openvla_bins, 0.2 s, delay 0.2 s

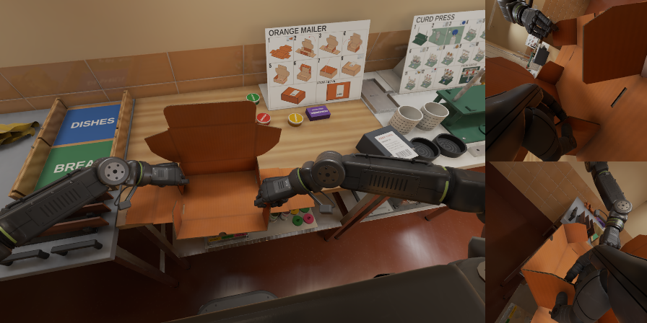R 66 122 595, -17 55 82, -98 -2 -20, 5, tips 14 25 91, 16 48 92, 5 37 63, -8 34 56, -18 33 50. L -192 68 661, 10 26 96, -99 13 7, 0, tips 14 -35 90, 16 -46 92, 5 -38 52, -9 -36 47, -18 -35 42. Base. Head -10 54. Camera 624, 0 -59 -81

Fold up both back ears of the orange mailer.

128 128 128 128 128 128 0 128 130 127 128 127 127 128 128 128 128 128 128 128 128 128 128 128 128 128 128 128 0 128 128 128 128 128 128 128 128 128 128 128 128 128 128 128 128 128 128 128 128
